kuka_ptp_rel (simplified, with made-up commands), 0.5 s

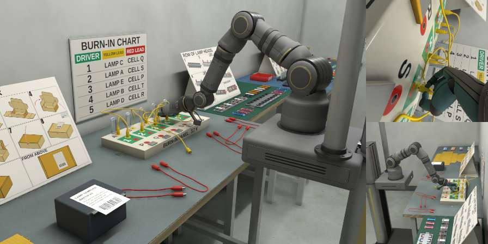R joints 14 54 6 103 -10 -42 -63, 624 -79 52, 61 -54 -58, 71 70 9, 1, tips 12 29 90, 16 47 92, 5 38 52. Torso joints 584. Base. Camera -182 1059 499, 51 -80 -32, -84 -54 2

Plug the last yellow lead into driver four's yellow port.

PTP_REL {A1 -0.12, A2 0.02, A3 -0.03, A4 -0.09, A5 0.11, A6 0.06, A7 -0.01}
GRIP(0.0)
